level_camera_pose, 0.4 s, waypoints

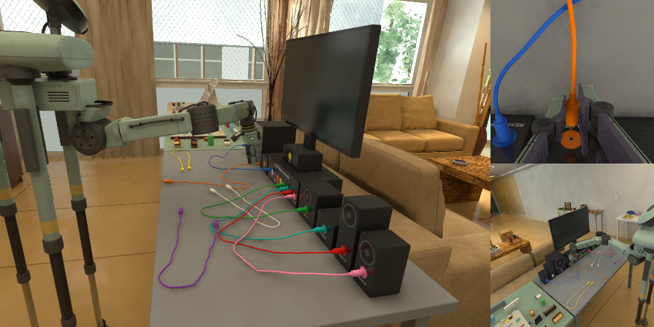R 52 426 1324, 18 98 5, -25 0 97, 13. Base. Camera 487, 1 32 95, 100 -4 0
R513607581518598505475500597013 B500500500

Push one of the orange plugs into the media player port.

R515607581518598505475500597000
